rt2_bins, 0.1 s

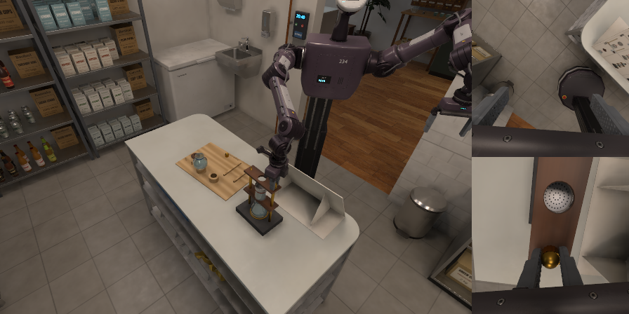R 658 -189 285, 0 0 -100, -91 41 0, 23. L 482 395 534, 0 0 -100, 0 -100 0, 110. Base. Camera 1441 -170 1087, -74 -18 -65, -23 97 0

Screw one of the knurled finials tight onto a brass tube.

0 128 128 128 128 128 88 228 128 128 128 128 128 128 0 128 128 128
